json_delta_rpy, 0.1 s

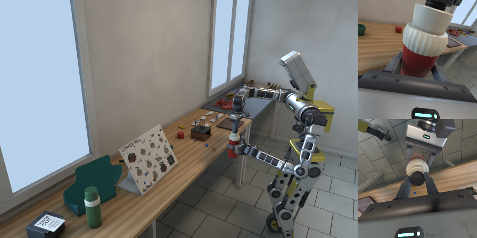R 460 -2 250, 0 0 -100, 57 82 0, 35. L 463 -6 132, 45 -87 -21, -89 -46 0, 69. Base. Camera 780 1692 1010, 3 -92 -38, -100 -4 1

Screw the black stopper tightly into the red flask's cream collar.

{"right": {"position": {"x": 0.1, "y": 0.5, "z": -0.2}, "rotation": {"roll": 0.1, "pitch": 0.0, "yaw": -5.0}, "grip": 0.26}, "left": {"grip": 0.53}}
